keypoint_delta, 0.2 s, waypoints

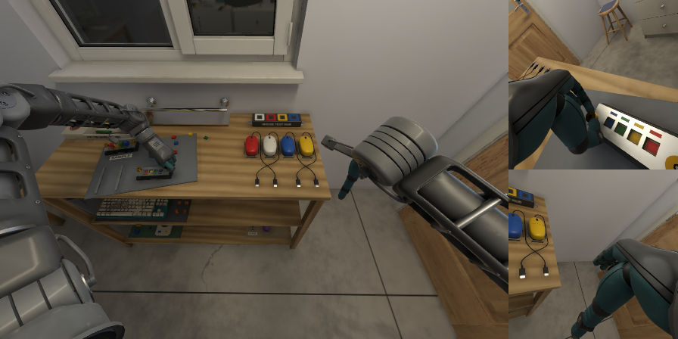R 244 389 267, 0 100 0, 66 0 76, 96, tips 15 -12 123, 21 106 124, 4 106 125, -13 107 122. L -339 596 456, 1 100 -1, -85 1 53, 5, tips 18 -32 107, 18 -59 109, 6 -45 63, -10 -43 56. Camera 625, 0 80 61, 100 0 0

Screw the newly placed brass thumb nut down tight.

R500500500 L498500499512500507488500498t499495497i501508496m500500500r500500500
